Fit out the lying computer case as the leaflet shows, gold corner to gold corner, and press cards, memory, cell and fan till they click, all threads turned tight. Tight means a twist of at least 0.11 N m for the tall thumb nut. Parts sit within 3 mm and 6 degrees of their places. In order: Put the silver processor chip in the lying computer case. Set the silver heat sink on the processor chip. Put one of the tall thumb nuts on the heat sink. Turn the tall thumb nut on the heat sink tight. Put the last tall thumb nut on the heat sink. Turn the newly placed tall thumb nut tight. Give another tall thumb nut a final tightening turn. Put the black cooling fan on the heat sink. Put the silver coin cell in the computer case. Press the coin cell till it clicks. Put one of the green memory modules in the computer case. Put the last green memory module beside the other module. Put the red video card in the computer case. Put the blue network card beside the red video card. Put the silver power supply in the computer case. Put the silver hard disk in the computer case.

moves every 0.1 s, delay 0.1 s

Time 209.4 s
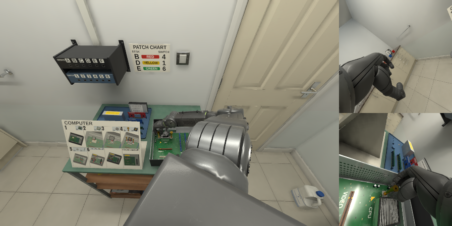C546 R480672372498600498419499559011t510526604i520549605m505551605r491534553l483533548e559602322 L358597224460591513571540442028t513489591i513433592m505464562r492466555l482467550e423596142 E440546

R502498501502558499500r500500498l500500498
R501498500501558499500t503512496r500500498l500500498
R501499500501549500500r500500498
R501499500501531500500
R501499500r500501498l500501499
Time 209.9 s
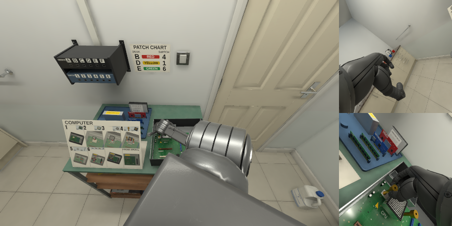C546 R481672373498600501486498599011t512527604i520551605m505550605r492534550l482533545e544622301 L358598224460591514571540442028t513489591i513433592m505464562r492466555l482467550e423596143 E440546

hold
hold
hold
R501499500499499500500t501507498i499497499m500498499
R501499500499495500500t500501500i500499500m500499500
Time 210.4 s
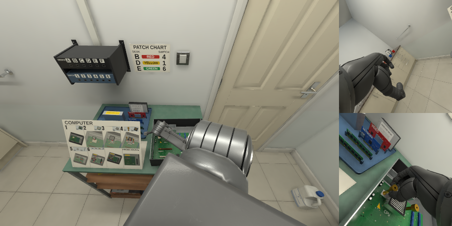C546 R481672373498600502493498600011t512527604i520551605m505550605r492534548l482534544e543623300 L358598224460591514571540442028t513489591i513433592m505464562r492466555l482467550e423596142 E440546

R501499500500479500500t500499500i500501500m500501500
R501499500500462500500t500499500i500502500m500502500e538473529
R502499500500449500500t500499500i500503500m500503500
R502500499499444500500t500498500i500503500m500503500
R501500499499442500500
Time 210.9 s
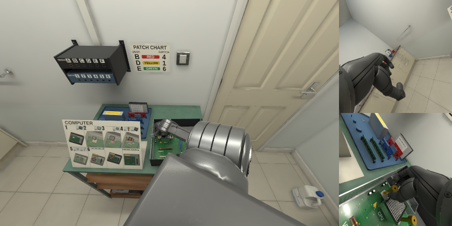C546 R481672373499600501443498582017t512524605i520554605m505553605r492534548l482534544e556611313 L358598224460591514571540442028t513489591i513433592m505464562r492466555l482467550e423596142 E440546

R500500498499443501500i500502500m500502500r500500502l500500501
R502499500499449501500m500502500l500499503e496428568
R506498504500457500500r500499504
R506497505500464500500
R502496502500476501500l500500501
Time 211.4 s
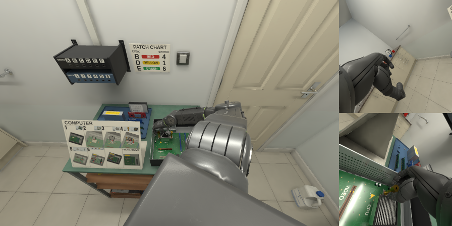C546 R482672373500600499403500523021t512523605i520556605m505556605r492534552l482533547e557587336 L358598224460591513571540442028t513489591i513433592m505464562r492466555l482467550e423596142 E440546

R500497498500487502500m501500500r500500502l500500501
Rl500500501
Rr500500502l501500501
Rl501500501
Rt500504500i500497500m500497500r500500502l500500502
R500499499500501500500t500506500i500495500m500495500
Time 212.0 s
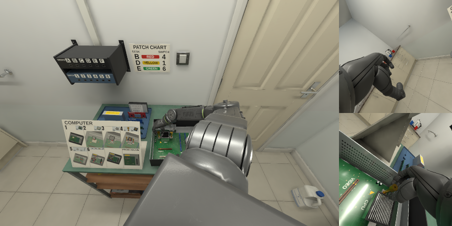C546 R481672373498600499401498512021t512523605i520555605m506556605r492533555l482533549e556588336 L358598224460591514571540442028t513489591i513433592m505464562r492466555l482467550e423596142 E440546

R500499499500502500500i500495500m500495500l500500501
R501499499500503500500t500505500i500495500m500495500
R501500499500506500500t501503499i499498499m500499499
R502500500500515499500t501508497i499497498m499497498r500500499l500500499
R501500498499525499500t502512496i499495498m499495497r500500497l501500498e504491503
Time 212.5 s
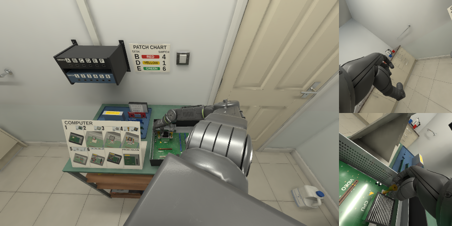C546 R481672373498600499401498517013t512527605i520552606m506552605r492533556l482533550e556587337 L358598224460591514571540442028t513489591i513433592m505464562r492466555l482467550e423596142 E440546

R499499497499532501500t502512496i499493498e511513485
R497499497500540501500r500500497l501500498e514548456
R499499499501548501500l500500498
R502498501501555500500i499497499r500500498l500500498
R502498501501558500500t506513496r500500498l500500498
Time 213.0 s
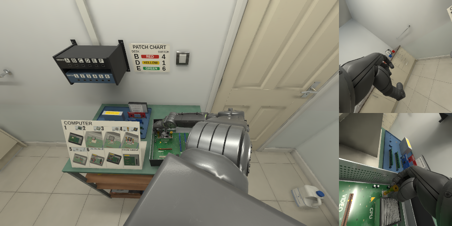C546 R480672372498600499424499565011t510527604i520550605m505551604r492533552l482533547e558603320 L357597224460591513571540442028t513489591i513433592m505464562r492466555l482467550e422596142 E440546

R501499500501558500500
R500499500501556499500i499495498r500500498l500501498
R500499500501540499500
R500499500500522500500
R501499500500508500500t503513496m500497499r500501499l500501499
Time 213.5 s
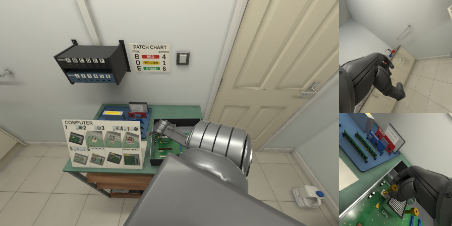C546 R481672373499600502489498599011t512527604i520551605m505550604r492533549l482534544e544622302 L358598224460591514571540442028t513489591i513433592m505464562r492466555l482467550e423596143 E440546

R501499500500502500500
hold
Rt502510497i499496499m500498499r500501499
R500499500500499500500t501504499i500498500m500499500r499500500
R500499500500496500500t500499500i500501500m500501500r500499500
R501499500499481500500t500499500m500501500
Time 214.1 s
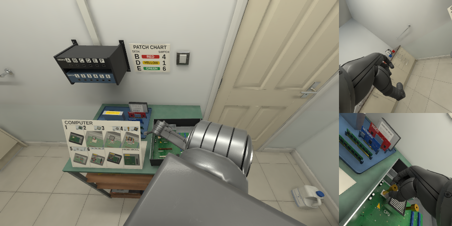C546 R481672373499600502493498600012t512526604i521551605m505550605r492534548l482535543e544622302 L358598224460591514571540442028t513489591i513433592m505464562r492466555l482467550e423596143 E440546

R501500500499463500500t500499500i500502500m500502500
R502500500500449500500t500498500i500503500m500502500e545459542
R501500499500444500500m500503500
R501500499499444501500
R500500498498445501500i500501500r500500501l500500501
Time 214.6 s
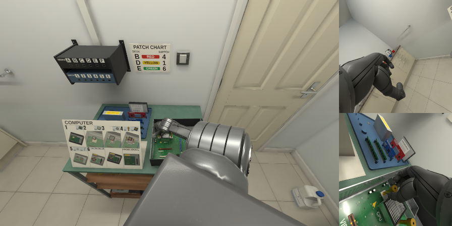C546 R481672373499600501437498578018t512523605i520554605m505554605r492533548l482535543e559605319 L358598224460591514571540442028t513489591i513433592m505464562r492466555l482467550e423596142 E440546

R502499500499450501500t501499500i500501500m500502500r500500503l500499503e496428567
R506498503500457500500r500499503e488451546
R506497504501463500500r499501504l501498503e488482520
R503497502500473501500l501498503e492501504
R500497499500484501500i499501501r500501503
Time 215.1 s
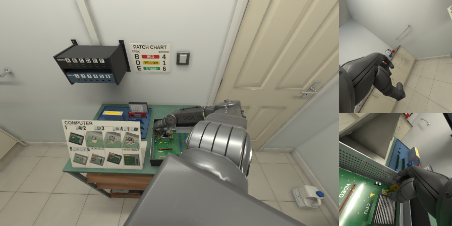C546 R482672373499600499402499521021t513522605i520555605m505556605r492533552l482533547e556588336 L358598224460591513571540442028t513489591i513433592m505464562r492466555l482467550e423596142 E440546

Rr500500502l500500501
Rm501500500r500500502l500501501
hold
Rt500502500i500496500l500501501
R501499499500501500500t500506500i500493500m500496501l500500501
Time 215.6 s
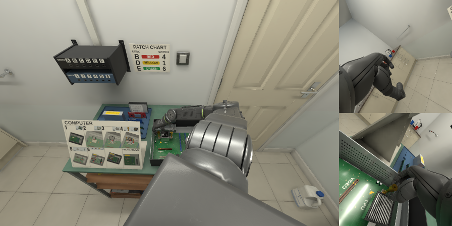C546 R481672373499600499401499512021t513523605i520555606m506556605r492534555l482533549e556588336 L358598224460591513571540442028t513489591i513433592m505464562r492466555l482467550e423596142 E440546

R501499499500502501500i500493500
R501499499500503500500t500505500i500496499m500495500
R501499499500504500500t500500499i500498499m500494500
R501500499500513499500m500496500e502493503
R501500498500524500500t500506498i499493498m500498498e507497498
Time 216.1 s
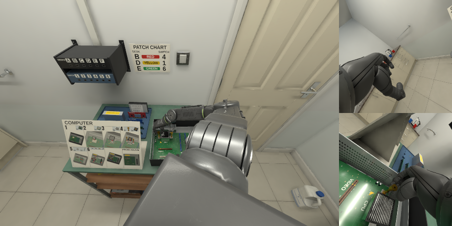C546 R481672373499600499402499518013t513526604i520552606m506551607r492534556l482533550e556587336 L358598224460591514571540442028t513489591i513433592m505464562r492466555l482467550e423596142 E440546

R499500496499533501500t501511497i499491497m499497497r500500498l500500498e512516482
R499499496500542501500t502514496i498490497m499495496l501500498e513547455
R500499499500550501500i499492498r500500497e504568435
R502498501501556500500t506514497i499495499m500494498l501501498
R502498501502558500500r500500498
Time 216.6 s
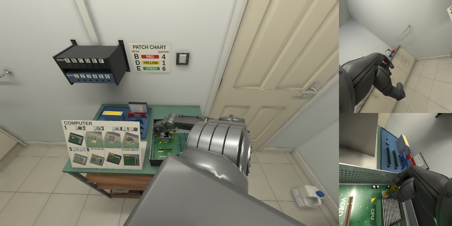C546 R480672372498600499430499571010t510527604i521549606m505551605r492534553l483533548e558605319 L358598224460591513571540442028t513489591i513433592m505464562r492466555l482467550e422596142 E440546

R501499500502558499500i498494498r500500498l500500498
R501499500501556499500
R501499500501541500500r500500498l500500498
hold
Rr500500498l500501498
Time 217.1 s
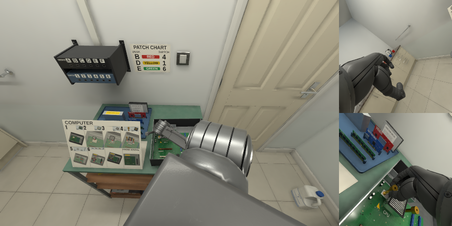C546 R481672373498600502491498600011t512527605i520550606m505550605r492534550l482533545e543622300 L358598224460591514571540442028t513489591i513433592m505464562r492466555l482467550e424596143 E440546

R502499500500502499500
hold
R501499500r500501499l500501499
hold
Rt502511497i499494498m500496498
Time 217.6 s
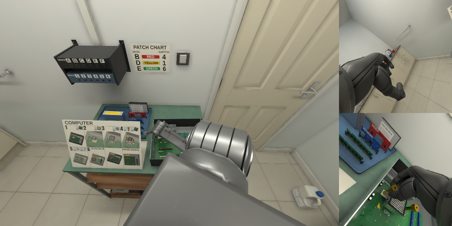C546 R481672373499600501493498600011t513527605i520550606m505550605r492535548l482535543e542623300 L358598224460591514571540442028t513489591i513433592m505464562r492466555l482467550e423596142 E440546

R501499500500499500500t501504499i500498499m500498499
R501499500500496500500t500499500i500501500m500501500r500499501l500499501
R501500500500481500500t500499500m500501500e522488514
R501500500500463501500t500499500i499502500m500502500
R502500500500450501500t500498500i500503500m500503500
R502500500500444501500t500496500i500506500m500505500
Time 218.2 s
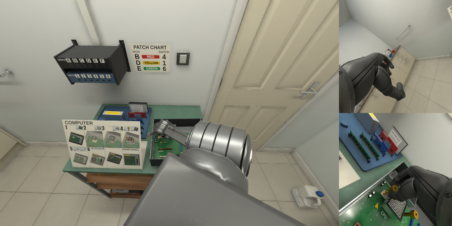C546 R481672373499600501459498591016t513524605i520552606m505553605r492534549l482534544e552616308 L358598224460591514571540442028t513489591i513433592m505464562r492466555l482467550e423596143 E440546

R501500499500443501500t500496499r500500503l501499502
R500499498499443501500t500499499i500502499m500502500l501498502
R502499499499449500500r500499503l500499504
R505498503500456500500t500501500r500500502l500500503
R506497505501463500500r500500502
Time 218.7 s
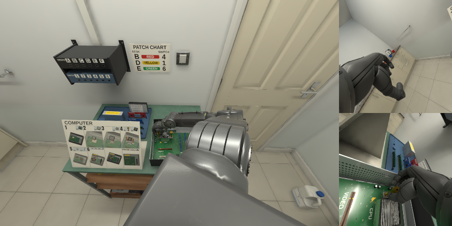C546 R481673372499600499406499534022t513522604i520556605m505556605r492533553l482532548e557588335 L358598224460591513571540442028t513489591i513433592m505464562r492466555l482467550e423596142 E440546

R503496502500474501500l501500501
R501497499r500500502l500500501
Rl500500501
hold
Rl500500501
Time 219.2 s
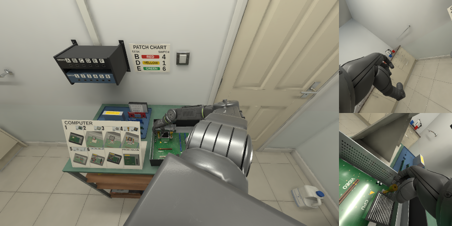C546 R481672373498600499401498512022t513522604i520556605m505556605r492533555l482532549e555588336 L358598224460591514571540442028t513489591i513433592m505464562r492466555l482467550e423596142 E440546

Rt500503500i500498500m500497500
R500499499500501500500t500505500i500496500m500495500
R501499499500502500500i500496500m500495500
R501499499500503500500t500504500i500496500m500495500
R501500499500505500500t500501500i500499500m500495500
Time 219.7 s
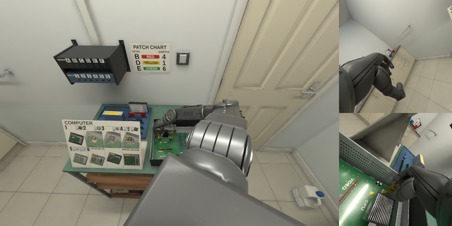C546 R481672373498600499401499514014t513526605i520553605m505552606r492533555l482532550e556588336 L358598224460591514571540442028t513489591i513433592m505464562r492466555l482467550e423596142 E440546

R501500499500514500500t500503499i499498499m500498499
R501500498500524500500t501508498i499496499m500497498r500501498l500501498e505492502
R499499497500531500500t501512496i499494498m500495497r500500497l501500498e511511486
R498499496500538501500l501500498e514546457
R499499499500547501500t503512496m500494497r500500498l501500498
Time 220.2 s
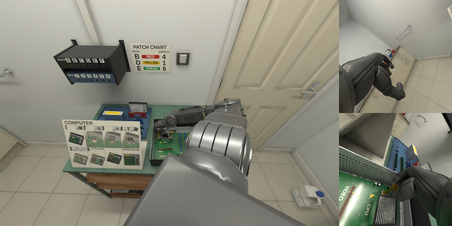C546 R481672372498600499411499545011t510527604i520550604m505551605r492533553l482533548e559590332 L358598224460591513571540442028t513489591i513433592m505464562r492466555l482467550e423596142 E440546

R502498501501555500500r500500498
R502498501502558499500t506513497i499498500r500500498l500500498
R501498500501558499500r500500498l500500498
R501499500501557500500
R501499500501542500500i499495499r500500498l500501498
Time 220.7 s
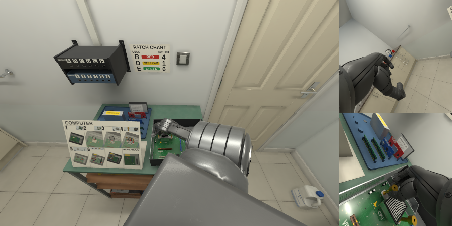C546 R481672373498600501472499596011t513527605i520551605m506550605r492533550l482533545e549618306 L358598224460591514571540442028t513489591i513433592m505464562r492466555l482467550e423596143 E440546

R501499500501524500500
hold
Rr499501499l500501499
hold
Rt502511496i500497498m499496498
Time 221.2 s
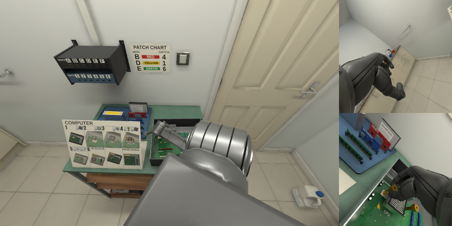C546 R481672373498600502493498600011t513527605i520551605m506550605r492534548l482535543e543622301 L358598224460591514571540442028t513489591i513433592m505464562r492466555l482467550e423596142 E440546

R501499500499499500500t501505499i500499500m500498500
R501499500499497500500t500499500i500501500m500501500r501499501l500499500
R501500500499483500500t500499500e519489514
R501500500500465500500t500499500i500502500m500502500
R501500499500451500500t500498500i500503500m500503500
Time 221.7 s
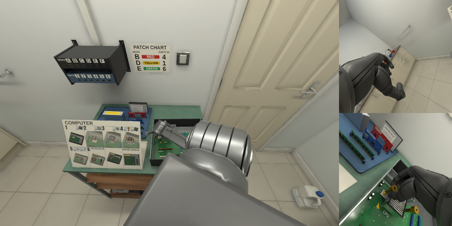C546 R481672373498600502476498597015t513524605i520552605m505551605r492533549l482534543e549619305 L358598224460591514571540442028t513489591i513433592m505464562r492466555l482467550e424596143 E440546

R501500499500444500500t500496500i500504500m500504500
R501500499499443500500l500500501
R500500498499442501500t500499500m500502500r499500503l500500503
R502499500499448501500e497425570
R506498504500456500500m500501500r499501505l501499504e489449547
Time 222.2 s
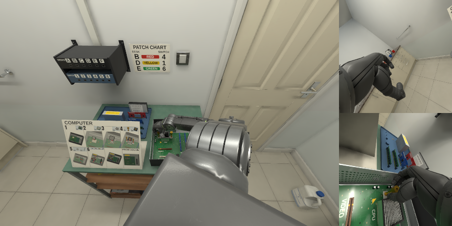C546 R480673371498600499411499546022t513521605i520556605m505556605r492533551l482534546e559593331 L357598224460591514571540442028t513489591i513433592m505464562r492466555l482467550e423596142 E440546

R506497505501463500500t500501499r500501503l501499503
R503496502500473501500r500501503l500500503
Rr500500502l500500502
hold
hold
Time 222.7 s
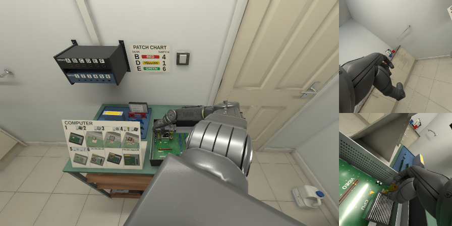C546 R482672373498600499401498512021t513522604i520556605m505556605r492534555l482533550e556589336 L358598224460591514571540442028t513489591i513433592m505464562r492466555l482467550e423596142 E440546

hold
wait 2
R500499499t500504500i500495500m500495500
R500499499500502500500
R500499499500503500500t500504500i500494500m500495500
R501500499500506500500t500503500i500499499m500495500
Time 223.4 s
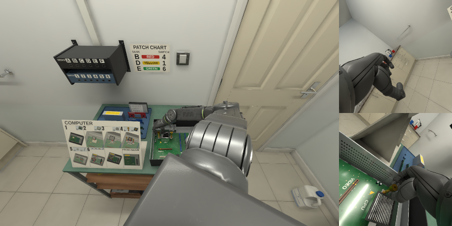C546 R481672373498600499401498513015t513525604i520553606m505552605r492534556l482533550e556589336 L358598224460591514571540442028t513489591i513433592m505464562r492466555l482467550e423596142 E440546

R502500499500516500500t500501500m500499500e504492503
R502500498500527500500t500503499i499496499m500498499e508498497
R499500496500536500500t501507498i499493499m500496498r500500498l500500498
R498499497500544501500t501510497i498491498m499494497l501500498
R500499500501551500500i499494498r500500497
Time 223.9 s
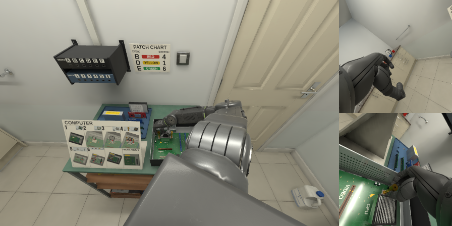C546 R481672372499600499410499544012t512527604i520550605m505551605r492534554l482533549e560593330 L358598224460591513571540442028t513489591i513433592m505464562r492466555l482467550e423596142 E440546

R502498501501556500500t503511497l501500498
R503498501501558499500t504511497r500500498
R502498500501558499500r500500498l500500498
R501499500501552499500t502510497r500500498l500500498
R501499500501535500500
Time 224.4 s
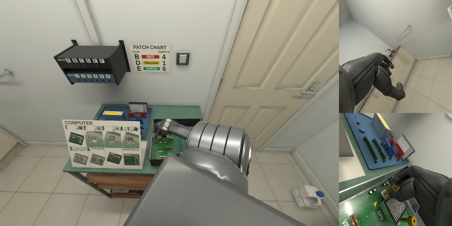C546 R481672373498600500470499596011t513527604i520550605m505550605r492534551l483533546e548619305 L358598224460591514571540442028t513489591i513433592m505464562r492466555l482467550e423596143 E440546

Rr500500498l500500498
hold
hold
Rm500496499r500501498l500501499
Rt501507498i499497499m500498499r500501499
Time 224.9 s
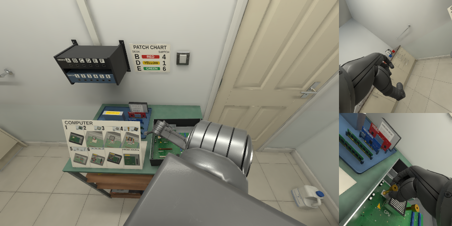C546 R481672373498600502492498600011t513527604i520550605m505550605r492534548l482533543e544621302 L358598224460591514571540442028t513489591i513433592m505464562r492466555l482467550e423596142 E440546

R501499500500499500500t500502500i500499500m500499500r500500501l500500501
R502499500500492500500t500499500i500501500m500501500l500499501
R502499500500475500500t500499500i500502500m500502500
R502500500500459500500t500499500i500502500m500502500
R501500499500448500500t500498500i500503500m500503500
R501500499500444500500e537442559
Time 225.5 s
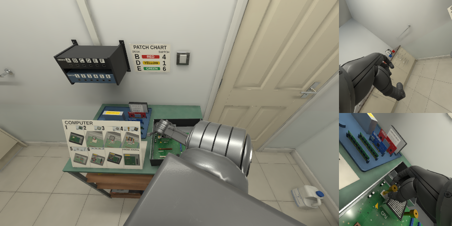C546 R481672373499600501462498592016t513524605i520552605m505552605r492534550l482533544e554614310 L358598224460591514571540442028t513489591i513433592m505464562r492466555l482467550e423596143 E440546

R500500498499444501500i500503500m500502500r500500501l500500501
R500500498499446501500m500502500r500500502l501500503
R503499501499453500500e491433562
R506497504500460500500m501501500r500500502e487460537
R506497504500466500500r500500502l500500501
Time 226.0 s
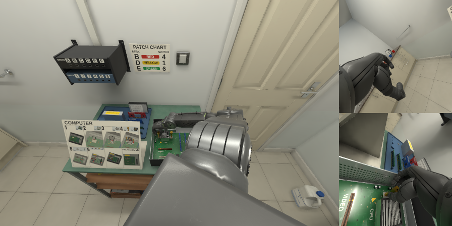C546 R481673372499600499407499538020t513523605i520556605m505555605r492534552l482533547e557587336 L358598224460591513571540442028t513489591i513433592m505464562r492466555l482467550e423596142 E440546

R502497500500476501500l500500502
Rr500500502
hold
Rr500500502l500500501
Rl500500501
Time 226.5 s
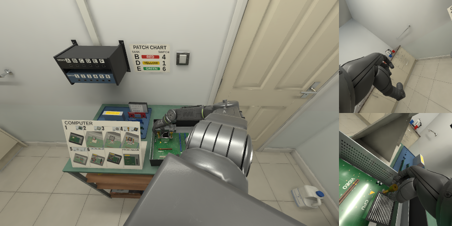C546 R481672373498600499401499512021t513523605i520556605m506556605r492534555l482533549e555588336 L358598224460591514571540442028t513489591i513433592m505464562r492466555l482467550e423596142 E440546

Rt500503500i500497500m500497500
R501499499t500505500i500495500m500495500
R501499499500502500500t500505500i500495500m500495500
R501499499500503500500t500505500i500495500m500495500
R501499499500505500500t500502499i499498499m500499499
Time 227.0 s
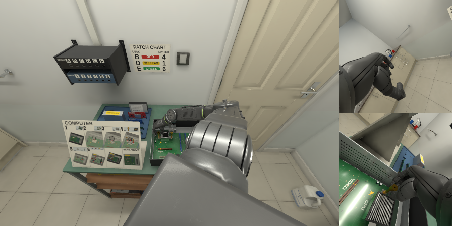C546 R481672373498600499401499514013t513526605i521552606m506552606r492534555l482533550e556588336 L358598224460591514571540442028t513489591i513433592m505464562r492466555l482467550e423596142 E440546

R502500500500514500500t501506498i499497499m499497498r500500499l500500499
R501500499500524500500t501511496i498495498m499495497r500500497l501500498e505490503
R499499497500531501500t501512497i499493498m500494498e511511487
R497499496500538501500t501510497r500500497l501500498e514545458
R499499499500547501500t503511497l500500498e508569436
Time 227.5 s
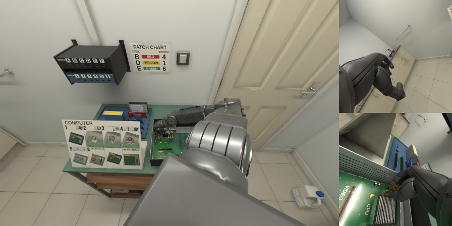C546 R481672372498600499411499545011t510527604i520550605m505551605r492534552l483533548e559590333 L358598224460591513571540442028t513489591i513433592m505464562r492466555l482467550e423596142 E440546

R502498501501554500500t505512496i499497499r500500498l500500498
R503498501501558500500t506513496r500500498l500500498
R502498500501558499500
R501499500501556499500i499495498r500500498l500501498
R500499500501542499500
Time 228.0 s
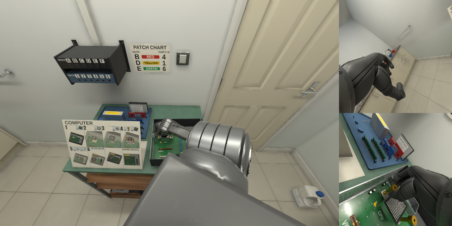C546 R481672373498600501472499596011t513527604i520551605m506550605r492533550l482533545e550618306 L358598224460591514571540442028t513489591i513433592m505464562r492466555l482467550e423596143 E440546

R501499500501524500500
R501499500500509500500t502512496r499501499l500501499
hold
hold
R501499500500499500500t502511497i499496499m499497499r500501499
R501499500500495500500t501505499i500499500m500499500
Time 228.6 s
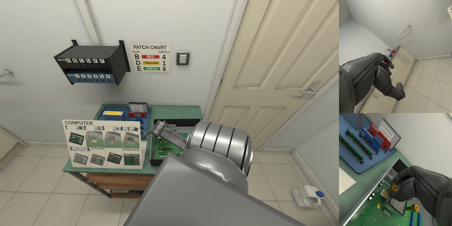C546 R481672373499600502492498600011t512527604i520550605m506550605r491534548l482534543e543622301 L358598224460591514571540442028t513489591i513433592m505464562r492466555l482467550e423596142 E440546

R501499500500479500500t500499500i500501500m500501500r500499500
R501499500499462500500t500499500i500501500r500499501e537472530
R501499500499449500500t500499500i500502500m500502500
R501500499499444500500t500499500i500503500m500503500
R501500498499443501500t500497500m500503500
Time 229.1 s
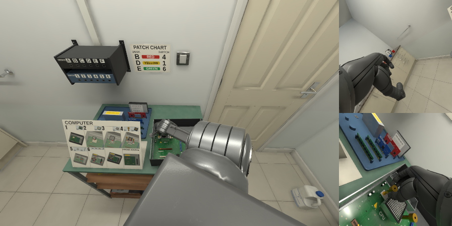C546 R481672373499600501450498587016t512524605i520553605m505552605r492534548l482534543e556610314 L358598224460591514571540442028t513489591i513433592m505464562r492466555l482467550e423596142 E440546

R500500498499445501500t500498500i500502500m500503500r500500501l500500501
R502499500499451501500r500500502l500499503e495430566
R505498504500458500500i500501500r500501504l500499502e488455543
R506497505500464500500r500500503l500499505
R503496502500474501500
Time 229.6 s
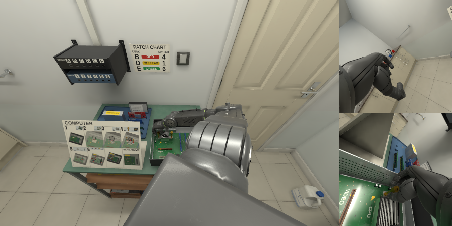C546 R481673372499600499404499529021t512522605i520555605m505556605r492534551l482533546e557587336 L358598224460591513571540442028t513489591i513433592m505464562r492466555l482467550e423596142 E440546

Rr500500502
R500498498r500500502
Rl501500501
Rr500500502
hold
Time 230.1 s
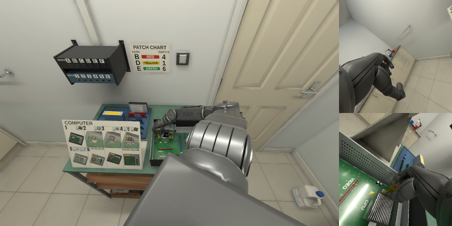C546 R481672373498600499401498512021t512522605i520555605m505556605r492534554l482533550e556589336 L358598224460591514571540442028t513489591i513433592m505464562r492466555l482467550e423596142 E440546

hold
Rt500506500i499495500m500495500
R501499499500502500500
R501499499500503500500t500506500i500495500m500495500
R501500500500505500500t500502500i500499500m500499500
R501500500500516500500t501506498i499497499m500497498e503492503
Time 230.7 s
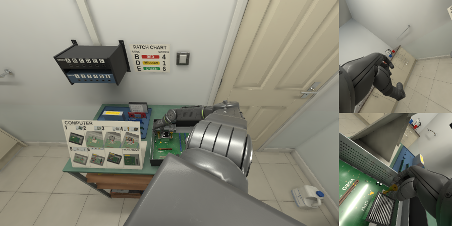C546 R481672373498600499401499515013t512527605i520552606m506552606r492534555l482533550e556588336 L358598224460591514571540442028t513489591i513433592m505464562r492466555l482467550e423596142 E440546

R501500499500527500500t502510496i499495498m500495497r500500498l500500498e508498497
R498500496500536500500t502513495i499493497m499494497e513523475
R498499497500544501500t502511496r500500497e511554449
R500498499501552501500i499495498l501500498
R502498501502557500500i499498500r500500498
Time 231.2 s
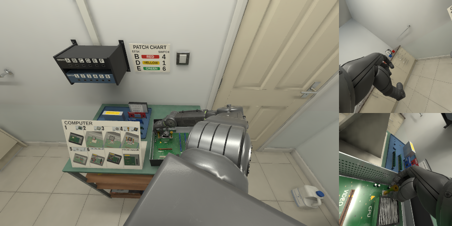C546 R480672371498600498417499556011t510527604i520549604m505551605r492534553l482533548e559600323 L358598224460591513571540442028t513489591i513433592m505464562r492466555l482467550e423596142 E440546

R502498501501558499500t504513497r500500498l501500498
R501498501501558499500
R501499500501552500500i499495498r500500498l500500498
R501499500501535500500
Rt502513496m500496499r500500498l500500498
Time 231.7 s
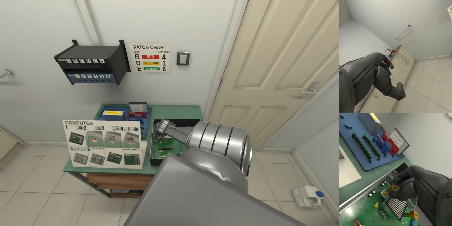C546 R481672373498600501484498599011t512527605i520551605m505550604r492534550l483533545e544622301 L358598224460591514571540442028t513489591i513433592m505464562r492466555l482467550e423596143 E440546

hold
hold
hold
R501499500499499500500t501509497i500497499m500498499l500501500
R501499500499495500500t500502500i500499500m500499500l500501500
